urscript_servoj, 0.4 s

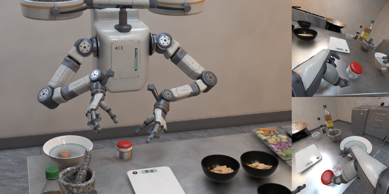R joints 18 41 -35 142 2 -99 118, 426 -150 983, 53 42 -74, 56 -83 -6, 80, tips 15 -1 124, 24 94 125, 6 94 125, -10 39 64, -22 40 58. L joints 33 46 -68 121 -2 -43 122, 434 -1 923, 22 -78 -59, -97 -24 -4, 56, tips 14 2 124, 15 -94 125, 6 -44 73, -10 -40 64, -21 -39 58. Torso joints 600. Camera 2153 -455 1815, -89 24 -38, 25 97 2
servoj([0.3087, 0.7102, -0.6127, 2.4713, 0.0280, -1.7249, 2.0619]) # right
rq_move(42) # right
set_thumb([0.015, -0.001, 0.124]) # right
set_index([0.024, 0.094, 0.125]) # right
set_middle([0.006, 0.094, 0.125]) # right
set_ring([-0.010, 0.039, 0.064]) # right
set_little([-0.022, 0.040, 0.058]) # right
servoj([0.5734, 0.8070, -1.1817, 2.1159, -0.0355, -0.7480, 2.1251]) # left
rq_move(107) # left
set_thumb([0.014, 0.002, 0.124]) # left
set_index([0.015, -0.094, 0.125]) # left
set_middle([0.006, -0.044, 0.073]) # left
set_ring([-0.010, -0.040, 0.064]) # left
set_little([-0.021, -0.039, 0.058]) # left
set_torso([0.600])

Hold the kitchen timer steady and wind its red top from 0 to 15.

servoj([0.3000, 0.7324, -0.5808, 2.4940, 0.0522, -1.7247, 2.0604]) # right
rq_move(41) # right
set_thumb([0.015, -0.002, 0.124]) # right
set_ring([-0.010, 0.040, 0.066]) # right
set_little([-0.021, 0.039, 0.060]) # right
servoj([0.5822, 0.8450, -1.1713, 2.1494, -0.0055, -0.7466, 2.1199]) # left
rq_move(110) # left
set_thumb([0.015, 0.001, 0.124]) # left
set_middle([0.006, -0.044, 0.074]) # left
set_ring([-0.010, -0.041, 0.065]) # left
set_little([-0.021, -0.040, 0.059]) # left
